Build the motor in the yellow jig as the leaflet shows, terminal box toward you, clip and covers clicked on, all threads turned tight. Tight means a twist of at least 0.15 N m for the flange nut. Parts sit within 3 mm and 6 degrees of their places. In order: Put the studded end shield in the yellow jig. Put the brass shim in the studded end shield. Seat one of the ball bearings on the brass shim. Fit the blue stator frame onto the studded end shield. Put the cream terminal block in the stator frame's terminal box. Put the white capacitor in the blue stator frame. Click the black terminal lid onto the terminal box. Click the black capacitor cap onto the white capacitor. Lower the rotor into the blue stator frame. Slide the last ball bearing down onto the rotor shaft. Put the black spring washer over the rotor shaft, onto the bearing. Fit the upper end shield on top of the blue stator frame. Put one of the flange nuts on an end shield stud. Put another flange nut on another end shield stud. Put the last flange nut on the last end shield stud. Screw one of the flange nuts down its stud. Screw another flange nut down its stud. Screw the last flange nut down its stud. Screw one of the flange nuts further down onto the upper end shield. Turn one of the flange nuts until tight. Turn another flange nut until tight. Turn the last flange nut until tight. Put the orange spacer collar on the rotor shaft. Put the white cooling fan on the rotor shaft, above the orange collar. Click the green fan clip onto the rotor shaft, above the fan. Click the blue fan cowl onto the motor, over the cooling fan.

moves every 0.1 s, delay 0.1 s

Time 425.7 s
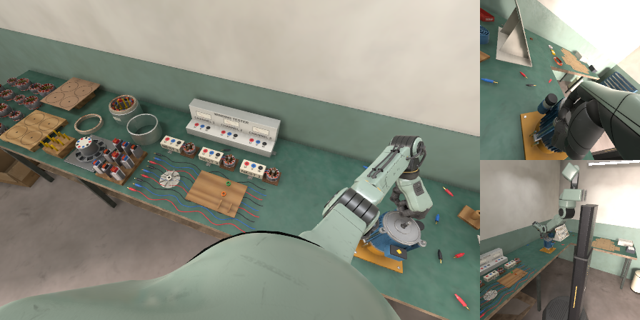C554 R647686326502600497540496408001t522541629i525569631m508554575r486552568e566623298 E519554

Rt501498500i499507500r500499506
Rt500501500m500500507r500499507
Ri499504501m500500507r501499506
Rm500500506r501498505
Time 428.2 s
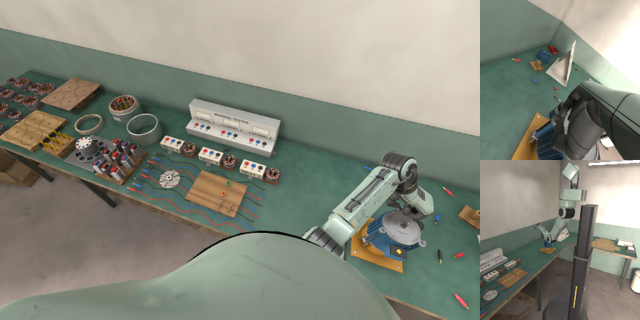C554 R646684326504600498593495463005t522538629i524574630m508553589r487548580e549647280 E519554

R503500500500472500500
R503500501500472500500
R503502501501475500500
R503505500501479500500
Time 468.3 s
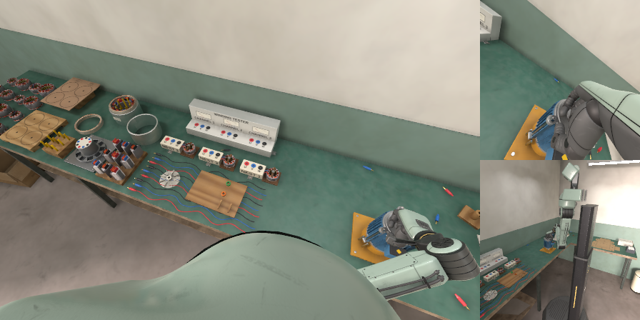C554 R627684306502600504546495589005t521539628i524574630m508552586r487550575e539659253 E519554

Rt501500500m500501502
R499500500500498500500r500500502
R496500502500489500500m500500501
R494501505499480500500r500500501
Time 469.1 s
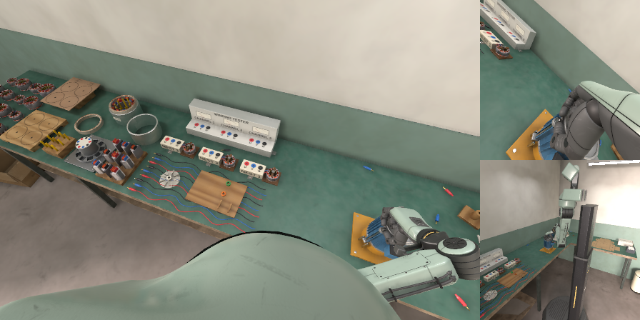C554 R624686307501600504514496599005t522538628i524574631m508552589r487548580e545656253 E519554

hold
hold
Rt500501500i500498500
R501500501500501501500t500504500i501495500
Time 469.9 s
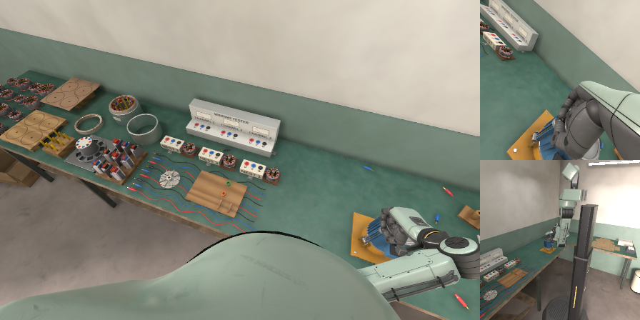C554 R624686308500600504513496599000t522542629i525569631m508553589r487548580e546656254 E519554

Rt501504498i501495497r500500499
R500500499500501500500t502517492i503485490m500500497r500500497
R500500499500506500500t504527484i506477482m500500496r500500496
R499501499501513500500t504528482i505475480
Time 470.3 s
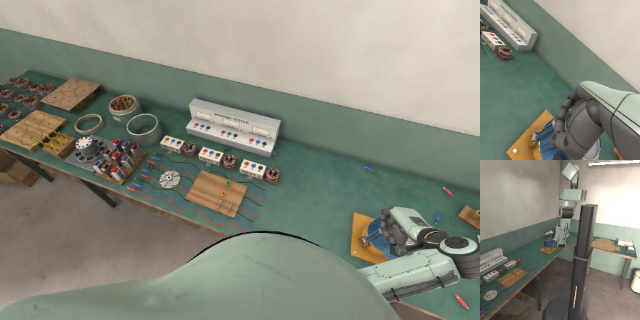C554 R625686308500600504515496599000t523543628i526566630m508553588r487548578e546656254 E519554

R499501499501516500500t504529481i505473479m500500496r500500496
R500501499500516500500m500500496
R500502499499516500500t506529481m500500496r500500497
R500502499500516500500m500500496r500501497
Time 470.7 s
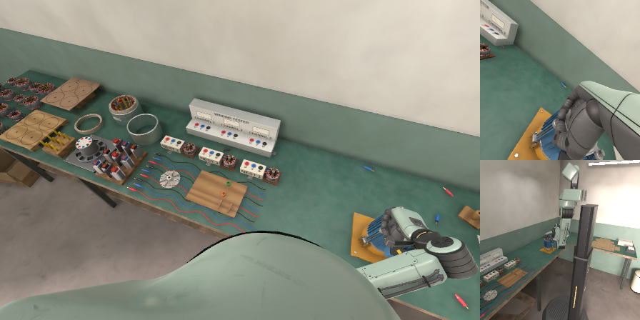C554 R625686308501600504537495593000t520543628i525567631m508553582r487548574e541658253 E519554

R500502499500516500500
R501502499500515500500m500500497r500501497
R501502499500510500500m500500497r500501497
hold
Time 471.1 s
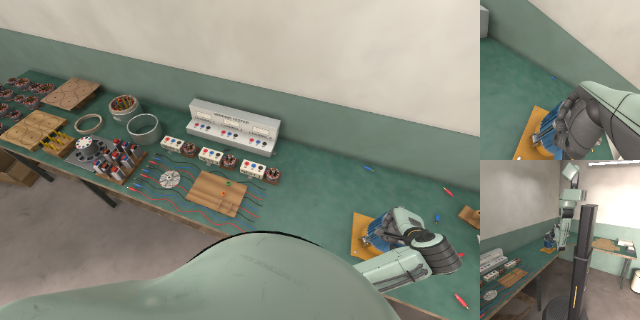C554 R625685308502600504556495583000t520543628i525567631m508553578r487550570e535660253 E519554

Rt508529480m500501498r500501498
hold
Rt506523486i505478485r500501499
Rt502508496i501492496r500500501
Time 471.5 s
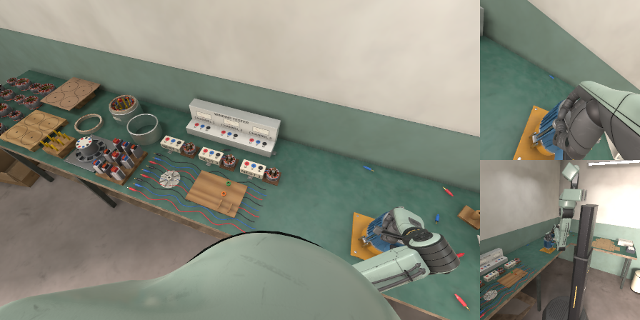C554 R625685308502600504557495582000t520543628i525567631m508554576r487551568e534661253 E519554

R501501499t500499500i501500500m500499501
Ri500501500r500499501
R501500499t500499500
R501499499t500498500i500502500
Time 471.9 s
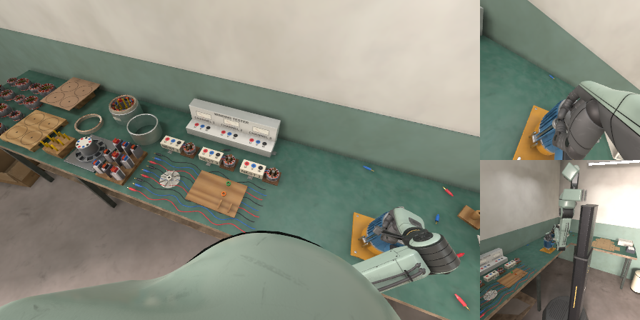C554 R625685307502600504558495582000t520542628i525567631m508553577r487550569e534661253 E519554

R502499498t500496500i500503500
R503498497t500495500i499507499m500500504r500499503
R505497496t501497500m500500507r500499506
R506497496t502499501i499503500m500500507r500499507
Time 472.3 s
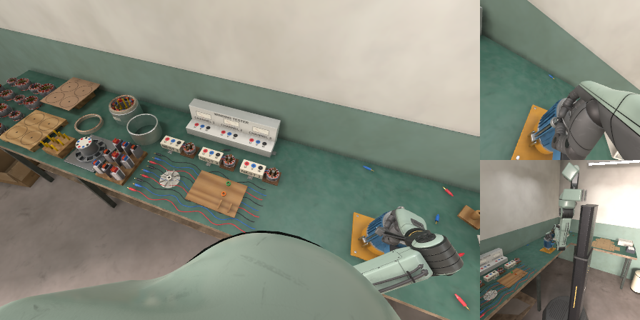C554 R626685306502600504558495582005t520538628i524573631m508553579r487550570e534661252 E519554

R506498496m500500507r500499507
Rt501501500m500500506
Rr500500503
hold
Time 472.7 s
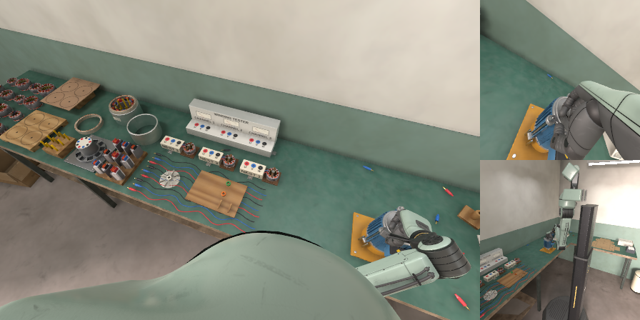C554 R627684305502600504558495582006t522538629i524574631m508552588r487548578e536660252 E519554

Rm500500501
R500500500500498500500
R499500501500490500500
R498500502500480500500
R498500502500475500500
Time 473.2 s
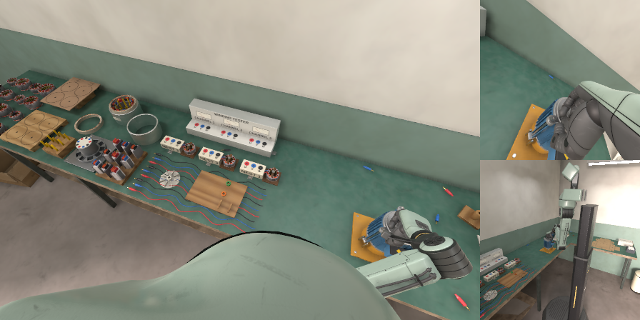C554 R627684305502600504552495585005t522539628i524574631m508552589r487549579e538659252 E519554

R498500502500473500500
R498500503500472500500r500500501
R498500503500472500500
R497500503500473500500
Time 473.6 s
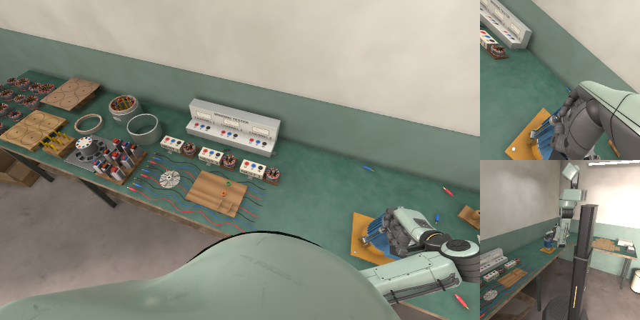C554 R626684306501600505514495599005t522539628i524574631m508552589r487549579e547655254 E519554

R497500502499473500500
R497500503499473500500
R497500503500473501500
R497502503500476501500
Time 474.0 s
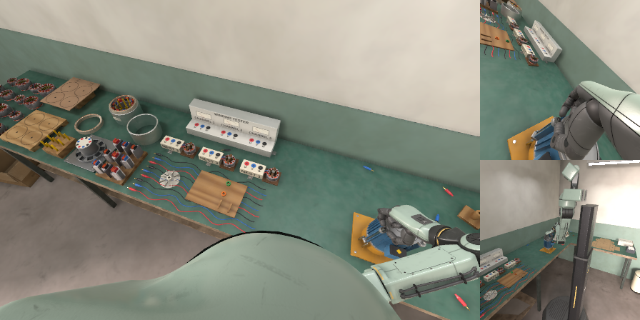C554 R625684308500600504473496596005t522539628i524574631m508552589r487549580e557649257 E519554

R498504502500482500500
R499503501500490500500
hold
hold
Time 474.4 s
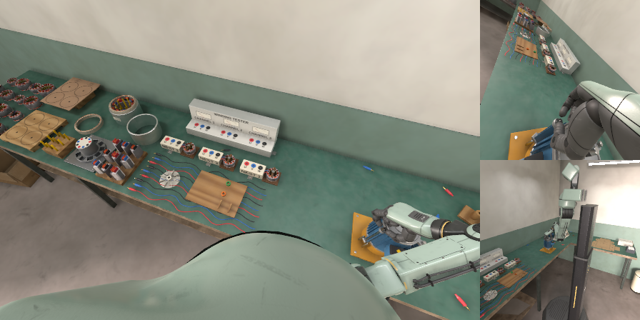C554 R624686308498600504447496585005t522539628i524574631m508552589r487549580e564644260 E519554

hold
Rt500503500i500496500
Rt501504500i501495500
R500500499i501494500
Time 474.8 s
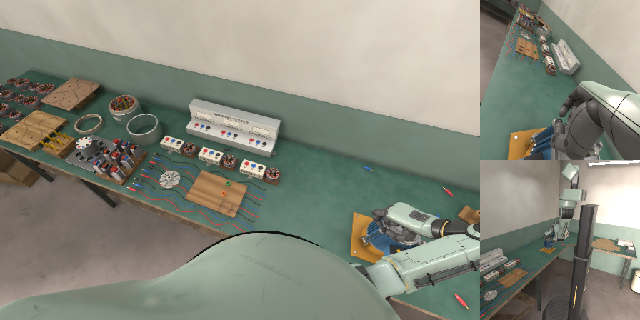C554 R624686308498600504447496585003t522540628i524572631m508552589r487549580e564644260 E519554

Rt500499500i501494499
Rt500498500i500495500
Rt500499500i500499499
Rt501511495i502490494m500500498r500500498
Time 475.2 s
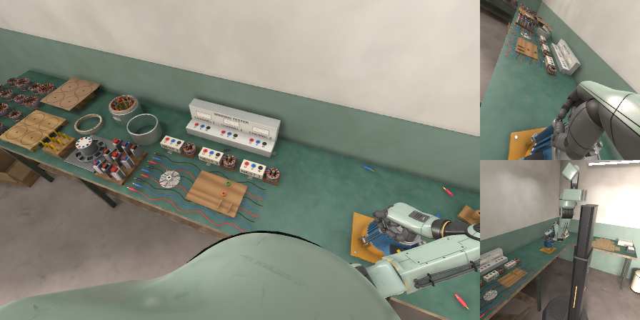C554 R624686308498600504447496585000t522540629i524567631m508552589r487549580e564644260 E519554

R500500500500502500500t503523488i505480486m500500496r500500496
R500501500500507500500t504528482i506474480
R500501499500512500500m500500496r500500496
R500501499500515500500t505529481i507473479m500500496r500500497
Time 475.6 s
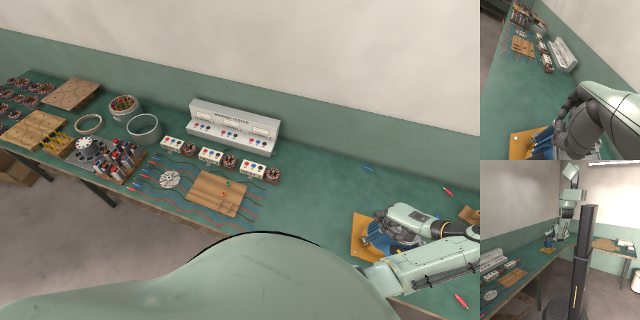C554 R624686308498600504453496588000t522543628i525566630m508552586r487549576e563645259 E519554

R500502499500516500500m500500496r500500497
R500502499500516500500m500500496r500500497
R501502500500516501500i507472478m500500496r500501497
R501503500500516501500
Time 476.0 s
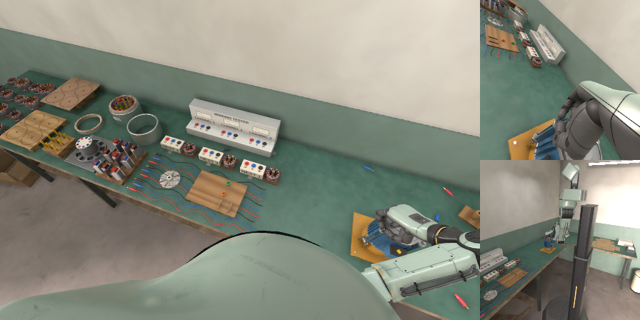C554 R624685308499600504475496597000t520543628i525567631m508552580r487549572e557650257 E519554

R501503500500515500500m500501497r500501497
R501503500500509500500
R501502500500504500500
Rm500501499r500501498
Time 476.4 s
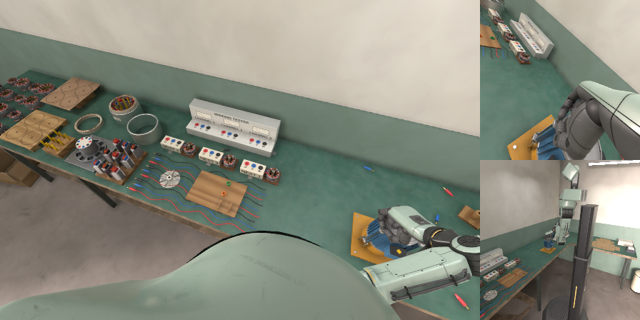C554 R624685308499600505491495599000t519543628i525567631m508553577r487550569e553653255 E519554

hold
Rt506523486i505478484r500501499
Rt502508496i501491496r500500501
R501501500t500499500i500500501m500499501r500499501
Ri500501500r500499501
Rt500498500
R501500500i500502499
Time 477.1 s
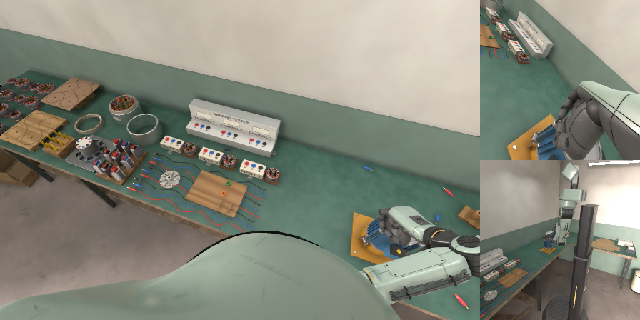C554 R624685308499600505492495600000t519542628i525568631m508553577r487550569e552653255 E519554

R502499500t500496500i500504500
R505497500t501495500i499507499m500499503r500499503
R507496501t502497500i499505500m500500507r500499507
R507497501t502500501m500499508
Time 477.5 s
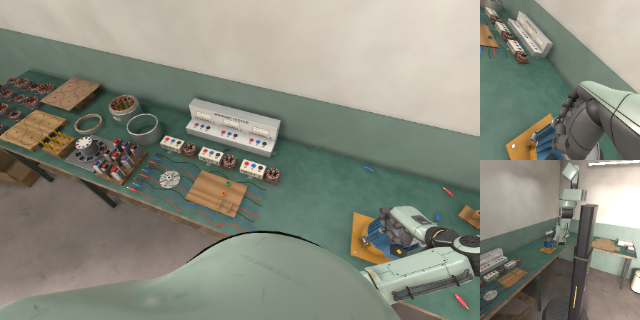C554 R626685308499600505492495600006t520538628i524573631m508553579r487549570e553652255 E519554

R506499501t502501500m500500507r500499507
R504499500t501501500m500500505
Rr500500503
R500500500m500500502r500500502
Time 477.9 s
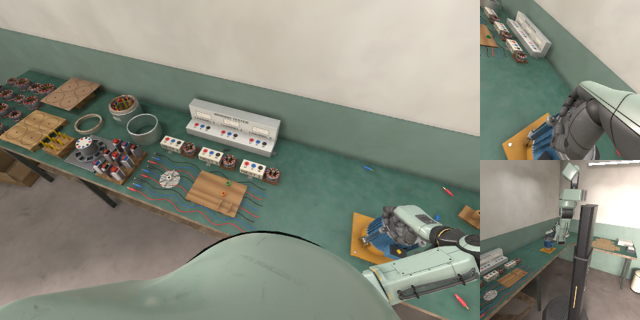C554 R628684308499600504492495600006t522538628i524575631m508552588r487548578e555651256 E519554

Rm500500502
R498499500t501498500i500502499
R492493501500498500500t500494500i499505499
R482487503500497500500t500492501i499507500
R464490506499494500500t500494500
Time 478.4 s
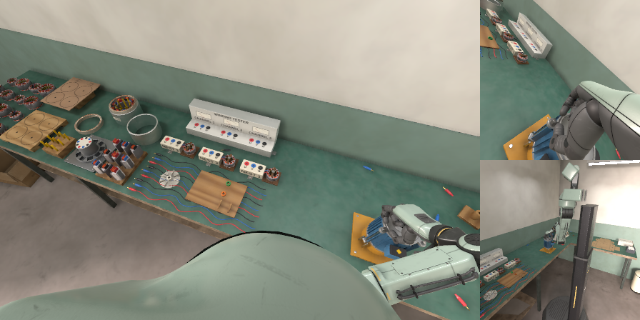C554 R625682309499600505490495599011t522535628i523578630m508552590r487548580e554651256 E519554

R448497508499491500500
R441500510500491501500
R438501511500490501500
R439501511499490501500
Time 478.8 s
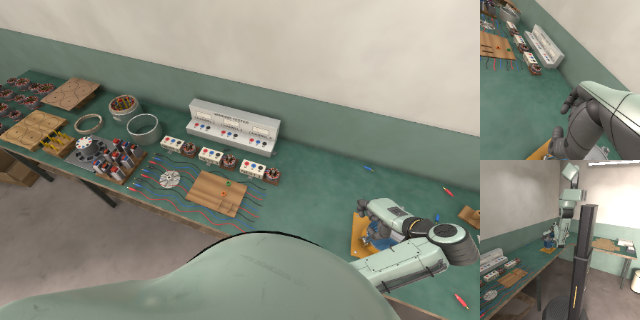C554 R603680312499600504479496598017t522531628i523582631m508552590r487548580e543657256 E519554

R440501512499490501500
R440501514500489502500
R439500515500489502500
R440500517500490501500
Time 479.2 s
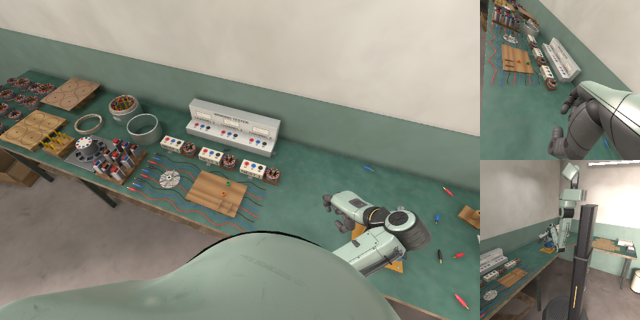C554 R577680318499600503463497593017t522531628i523582631m508552590r487548580e527662254 E519554

R441501519500490501500
R442502521500489502500
R442504523500489502500
R444508524500490501500
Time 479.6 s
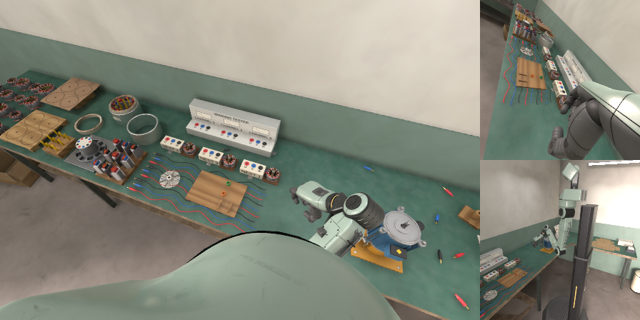C554 R551681326498600501449498586017t522531628i523582631m508552590r487548580e516665253 E519554

R445513525500490501500
R447518526500490502500
R449522527501490502500
R452526528501491501500
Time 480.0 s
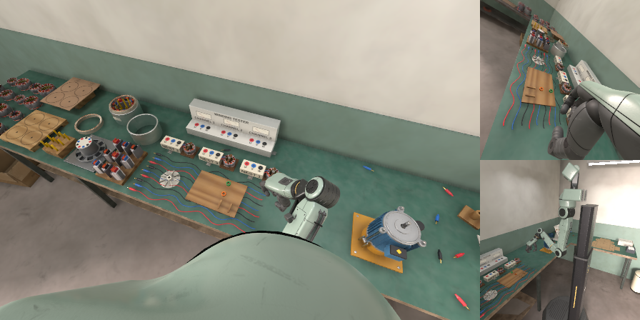C554 R528687337497600500437499578017t522531628i523582631m508552590r487548580e510665252 E519554

R454530529501491501500
R455532529501491501500
R455532529501491501500
R455532529501491501500
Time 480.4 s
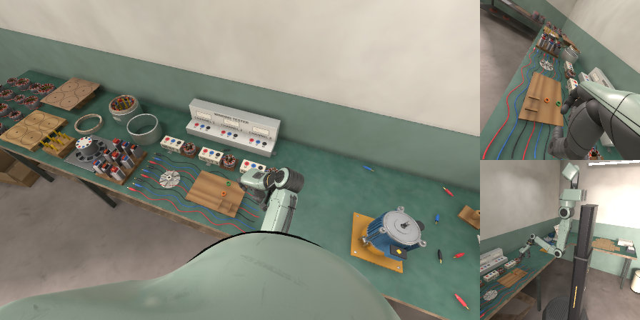C554 R507700350497600499427499568017t522531628i523582631m508552590r487548580e508665254 E519554

R456532529501492501500
R456531529501492501500
R459529526501492500500
R471526518501494500500
